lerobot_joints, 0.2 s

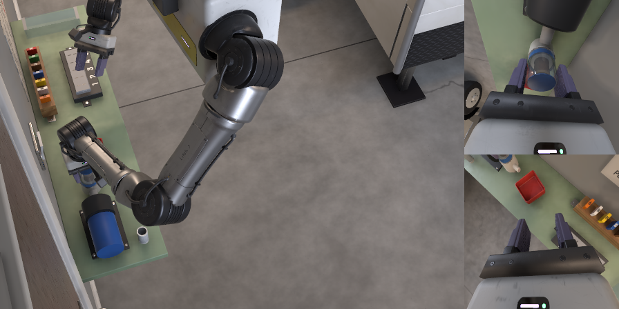R joints -42 56 -18 125 -163 19 10, 221 -276 186, 54 46 -71, 64 -76 0, 46. L joints 38 11 -89 85 39 -79 -17, 350 -33 105, 0 0 -100, 99 -11 0, 49. Torso joints 680. Base. Camera 546 993 1803, -28 -44 -85, -87 50 2
{"right_j1.pos": -42.2, "right_j2.pos": 56.0, "right_j3.pos": -18.3, "right_j4.pos": 125.1, "right_j5.pos": -162.7, "right_j6.pos": 19.1, "right_j7.pos": 9.5, "right_grip.pos": 49, "left_j1.pos": 38.3, "left_j2.pos": 10.6, "left_j3.pos": -88.9, "left_j4.pos": 85.3, "left_j5.pos": 39.2, "left_j6.pos": -78.7, "left_j7.pos": -16.7, "left_grip.pos": 52, "t1.pos": 680.2, "forward.pos": 0.0, "left.pos": 0.0, "turn_left.pos": 0.0}

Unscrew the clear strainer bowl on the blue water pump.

{"right_j1.pos": -42.2, "right_j2.pos": 55.9, "right_j3.pos": -18.3, "right_j4.pos": 125.1, "right_j5.pos": -162.8, "right_j6.pos": 19.0, "right_j7.pos": 9.5, "right_grip.pos": 49, "left_j1.pos": 33.9, "left_j2.pos": 10.3, "left_j3.pos": -83.0, "left_j4.pos": 85.6, "left_j5.pos": 35.1, "left_j6.pos": -81.9, "left_j7.pos": 6.2, "left_grip.pos": 41, "t1.pos": 680.5, "forward.pos": 0.1, "left.pos": 0.0, "turn_left.pos": 0.0}
